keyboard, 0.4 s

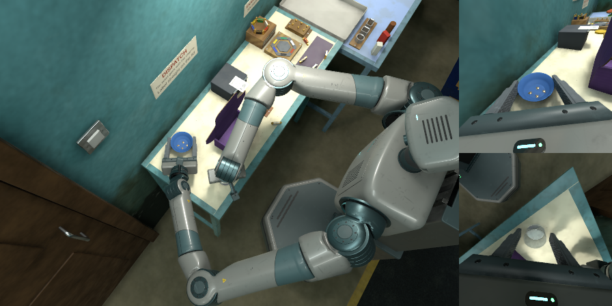R 5 1212 344, -3 98 18, -98 0 -18, 76. L -172 1206 498, -4 42 91, 100 0 5, 90. Base. Camera 2083, 2 94 35, 100 -2 0

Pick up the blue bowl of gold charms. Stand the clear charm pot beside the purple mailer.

R> d2 r28 w3 L> x6
